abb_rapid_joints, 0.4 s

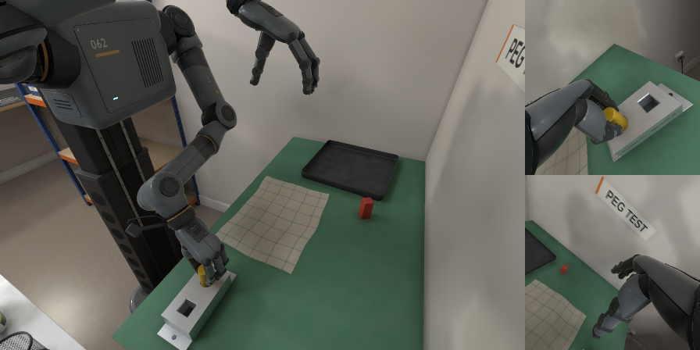R joints 91 49 -58 105 -112 94 -108, 505 17 460, 0 0 -100, 100 0 0, 96, tips 17 -13 122, 29 106 123, 6 107 125, -18 107 121. L joints 34 -1 -84 81 -5 -78 88, 396 -206 69, 0 -4 -100, -99 15 0, 20, tips 17 -26 123, 25 -64 125, 6 -62 125, -13 -55 121. Torso joints 783. Base. Camera 681 -459 593, -36 74 -58, 91 41 -4
T_ROB_R: MoveAbsJ [90.6,48.7,-58.5,105.0,-112.3,93.9,-107.8], vmax, fine, tool0;
T_ROB_R: g_MoveTo 96.0;
T_ROB_R: Set_thumb [16.8,-12.7,121.9];
T_ROB_R: Set_index [29.1,106.0,123.5];
T_ROB_R: Set_middle [5.6,107.0,124.6];
T_ROB_R: Set_ring [-18.0,106.8,121.1];
T_ROB_L: MoveAbsJ [33.7,-0.9,-83.7,81.5,-4.9,-78.4,87.7], vmax, fine, tool0;
T_ROB_L: g_MoveTo 20.4;
T_ROB_L: Set_thumb [16.8,-26.3,123.5];
T_ROB_L: Set_index [25.0,-64.0,125.4];
T_ROB_L: Set_middle [5.6,-62.4,124.7];
T_ROB_L: Set_ring [-13.3,-55.3,121.1];
Set_torso [783.4];
Set_base [0.0,0.0,0.0];

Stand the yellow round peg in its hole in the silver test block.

T_ROB_L: MoveAbsJ [33.3,-1.3,-84.2,79.5,-5.4,-76.7,88.5], vmax, fine, tool0;
T_ROB_L: g_MoveTo 5.4;
T_ROB_L: Set_thumb [23.4,-62.4,108.3];
T_ROB_L: Set_index [23.0,-39.9,115.8];
T_ROB_L: Set_middle [5.6,-50.1,119.4];
T_ROB_L: Set_ring [-13.5,-55.2,121.2];
